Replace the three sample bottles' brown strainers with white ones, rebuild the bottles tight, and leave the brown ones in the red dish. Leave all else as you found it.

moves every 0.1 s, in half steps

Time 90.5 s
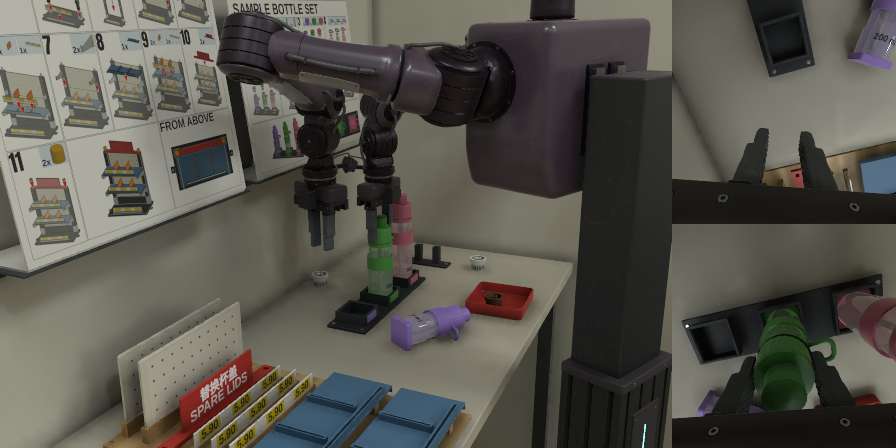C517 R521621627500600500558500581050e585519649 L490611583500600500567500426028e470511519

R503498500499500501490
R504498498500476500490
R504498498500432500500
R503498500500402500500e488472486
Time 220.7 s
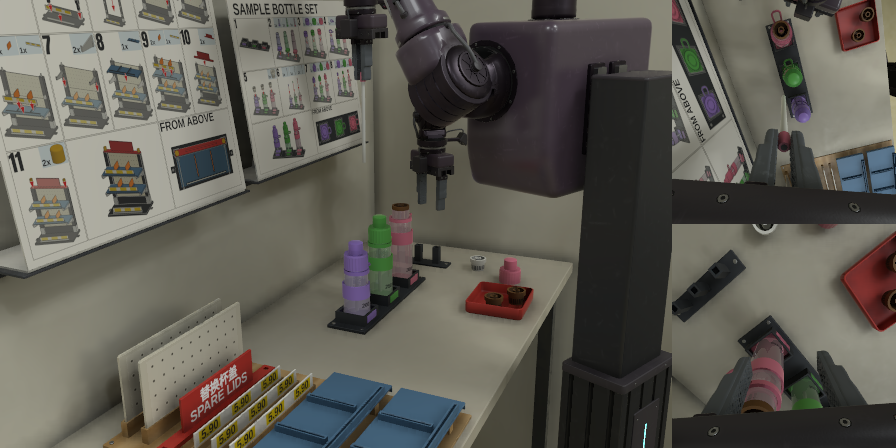C517 R550610654500600500548500412061e619514663 L513534628502600502567500425011e514464548

R419450495500518500500e424462475
R436458495501516501500e439478478
R453468494501512501500e454484482
R476482496e473490488
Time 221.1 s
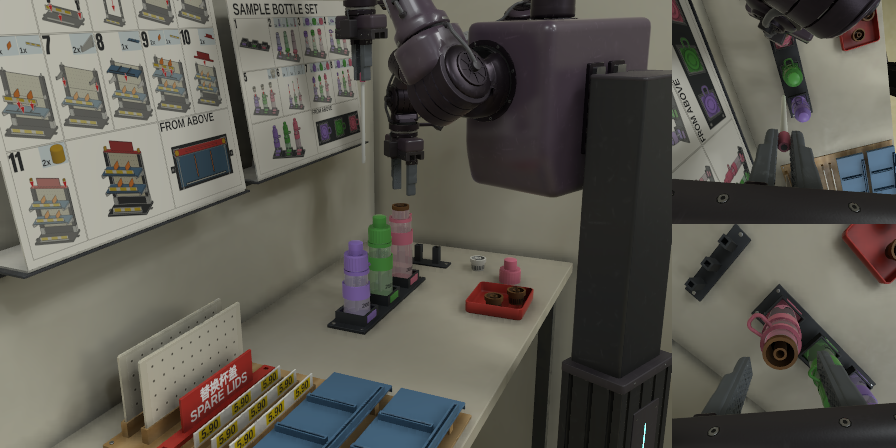C517 R536601653500600500537500407061e606508658 L513534628501600502567500425011e514464547

Re489498495
hold
hold
hold
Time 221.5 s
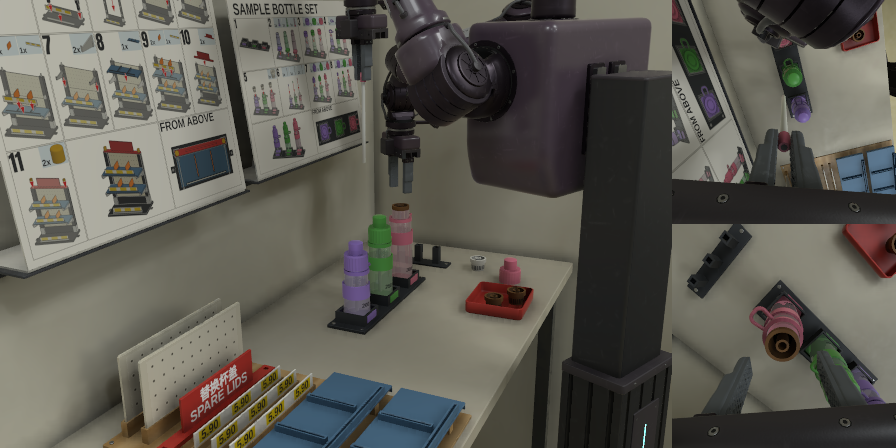C517 R535600654499600500537501407061e606507658 L513534628501600502567500425011e514464547

hold
hold
R501500499 L500500497
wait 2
L503500497
hold
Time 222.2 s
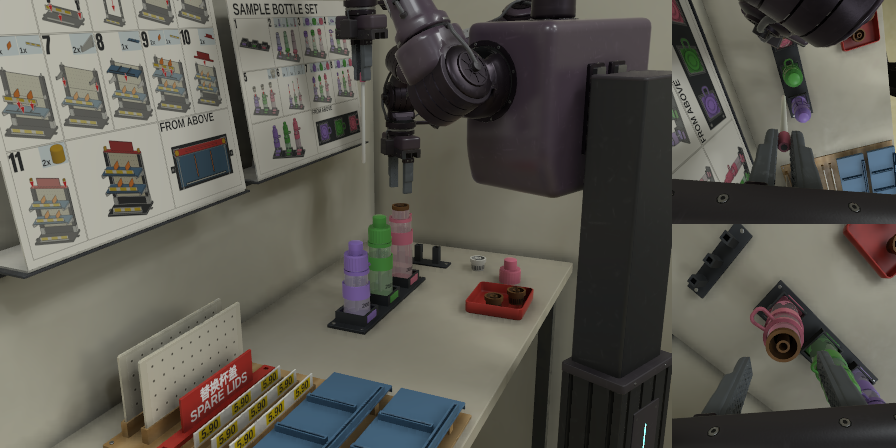C517 R535600654499600500537501407061e606507658 L513534628501600502567500425011e514464548

R501512499
R503536500
R503550500
R500546500
